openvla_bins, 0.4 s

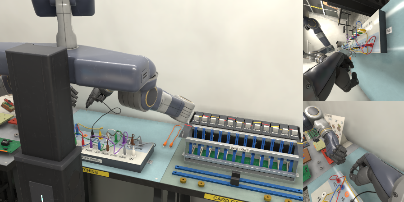R -293 12 1530, -62 78 11, -21 -30 93, 0, tips 14 38 123, 17 57 125, 7 45 63, -10 43 56, -22 42 51. L -371 16 1601, 56 59 58, -48 -33 81, 5, tips 17 -33 106, 18 -62 108, 6 -43 74, -10 -40 66, -21 -39 59. Base. Camera 787, 1 -92 -39

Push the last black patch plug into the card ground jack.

171 151 73 137 124 108 0 128 128 128 128 128 128 128 128 128 128 128 128 128 128 128 161 138 125 102 78 146 12 128 128 128 128 128 128 128 128 128 128 128 128 128 128 128 128 128 128
